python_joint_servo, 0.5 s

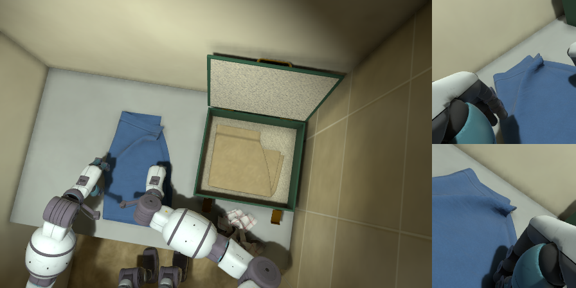R joints 29 37 -60 114 2 -81 74, 529 -98 24, 1 0 -100, 98 -19 1, 0, tips 21 52 153, 30 62 155, 7 59 154. L joints 9 16 -19 124 7 -83 16, 525 109 121, 0 -1 -100, -98 18 0, 65, tips 21 -15 153, 30 -100 155, 6 -101 155. Torso joints 569. Base. Camera 467 -339 1330, 15 0 -99, -2 -100 0
right.servo_j([0.512, 0.640, -1.042, 1.982, 0.028, -1.408, 1.291])
right.gripper.move(0.000)
right.move_thumb(0.021, 0.052, 0.153)
right.move_index(0.030, 0.062, 0.155)
right.move_middle(0.007, 0.059, 0.154)
left.servo_j([0.154, 0.282, -0.335, 2.156, 0.131, -1.451, 0.282])
left.gripper.move(0.065)
left.move_thumb(0.021, -0.015, 0.153)
left.move_index(0.030, -0.100, 0.155)
left.move_middle(0.006, -0.101, 0.155)
torso.move(0.569)
base.move(0.000, 0.000, 0.000)

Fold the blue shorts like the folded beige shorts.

right.servo_j([0.503, 0.658, -1.036, 1.994, 0.031, -1.401, 1.292])
right.move_thumb(0.025, 0.083, 0.139)
right.move_index(0.028, 0.039, 0.144)
right.move_middle(0.007, 0.051, 0.148)
left.move_index(0.029, -0.100, 0.155)
